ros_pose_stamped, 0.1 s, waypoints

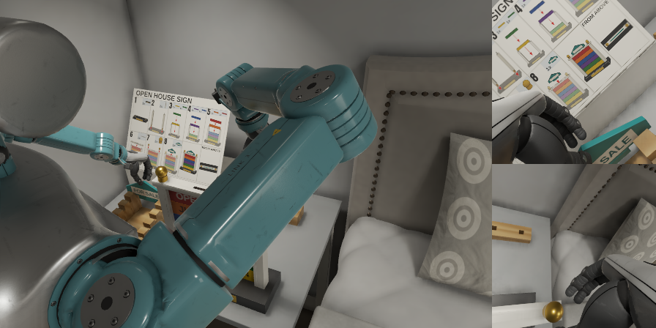R 477 -49 1131, -30 16 -94, 83 -45 -34, 42, tips 15 18 124, 24 75 125, 6 76 125. L 514 487 874, 3 1 -100, -97 -23 -4, 15, tips 15 -32 124, 24 -62 126, 6 -62 125. Base. Camera -51 -478 1613, 63 55 -55, 63 -78 -6
right_pose: {position: {x: 0.4774, y: -0.0492, z: 1.1307}, orientation: {x: -0.846, y: -0.505, z: 0.088, w: 0.148}}
right_gripper: {position: 0.0422}
right_thumb: {thumb_x: 0.0148, thumb_y: 0.0180, thumb_z: 0.1240}
right_index: {index_x: 0.0237, index_y: 0.0748, index_z: 0.1255}
right_middle: {middle_x: 0.0064, middle_y: 0.0756, middle_z: 0.1249}
left_pose: {position: {x: 0.5140, y: 0.4867, z: 0.8742}, orientation: {x: -0.785, y: 0.619, z: -0.011, w: 0.015}}
left_gripper: {position: 0.0150}
left_thumb: {thumb_x: 0.0150, thumb_y: -0.0318, thumb_z: 0.1244}
left_index: {index_x: 0.0241, index_y: -0.0616, index_z: 0.1256}
left_middle: {middle_x: 0.0063, middle_y: -0.0619, middle_z: 0.1252}
base: {forward: 0.0000, left: 0.0000, turn_left: 0.000}

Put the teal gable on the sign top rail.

right_pose: {position: {x: 0.4767, y: -0.0489, z: 1.1311}, orientation: {x: -0.845, y: -0.505, z: 0.087, w: 0.152}}
right_gripper: {position: 0.0433}
right_thumb: {thumb_x: 0.0150, thumb_y: 0.0180, thumb_z: 0.1240}
right_index: {index_x: 0.0237, index_y: 0.0747, index_z: 0.1255}
right_middle: {middle_x: 0.0064, middle_y: 0.0755, middle_z: 0.1248}
left_pose: {position: {x: 0.5144, y: 0.4873, z: 0.8522}, orientation: {x: -0.785, y: 0.619, z: -0.011, w: 0.015}}
left_gripper: {position: 0.0143}
left_thumb: {thumb_x: 0.0146, thumb_y: -0.0320, thumb_z: 0.1248}
left_index: {index_x: 0.0242, index_y: -0.0618, index_z: 0.1257}
left_middle: {middle_x: 0.0063, middle_y: -0.0621, middle_z: 0.1253}
base: {forward: -0.0001, left: -0.0006, turn_left: 0.000}
